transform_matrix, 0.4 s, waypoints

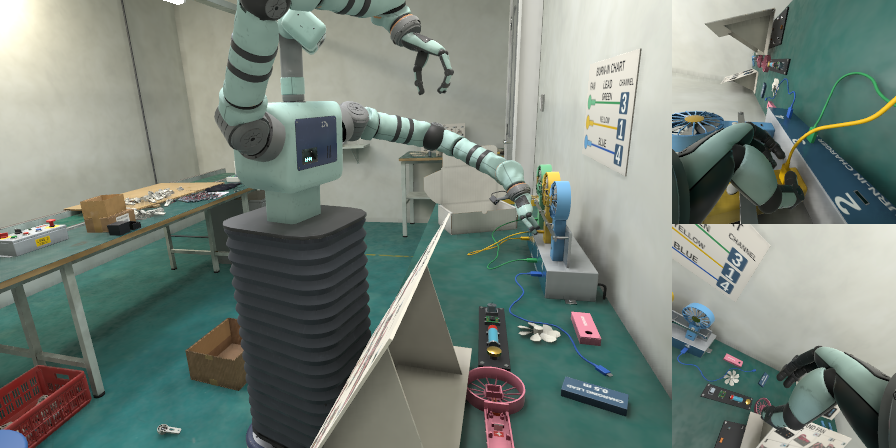R 430 -53 513, 0 0 -100, 99 -15 0, 35, tips 12 15 104, 18 63 106, 4 63 105. L 594 334 101, 49 12 -86, -23 97 0, 11, tips 15 -23 91, 14 -56 92, 5 -37 63. Base. Camera 761 -918 485, -55 79 -27, 83 55 -7
right matrix: 0.145 0.989 -0.004 0.430 0.989 -0.145 -0.004 -0.053 -0.005 -0.003 -1.000 0.513; gripper: 0.035; thumb: 0.012 0.015 0.104; index: 0.018 0.063 0.106; middle: 0.004 0.063 0.105
left matrix: -0.838 -0.233 0.494 0.594 -0.199 0.972 0.122 0.334 -0.509 0.004 -0.861 0.101; gripper: 0.011; thumb: 0.015 -0.023 0.091; index: 0.014 -0.056 0.092; middle: 0.005 -0.037 0.063
base: 0.000 0.000 0.000

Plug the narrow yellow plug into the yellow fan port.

right matrix: 0.145 0.989 -0.004 0.431 0.989 -0.145 -0.004 -0.052 -0.004 -0.004 -1.000 0.513; index: 0.018 0.062 0.106
left matrix: -0.838 -0.233 0.493 0.603 -0.199 0.972 0.122 0.336 -0.508 0.004 -0.861 0.102; gripper: 0.010; thumb: 0.014 -0.022 0.091
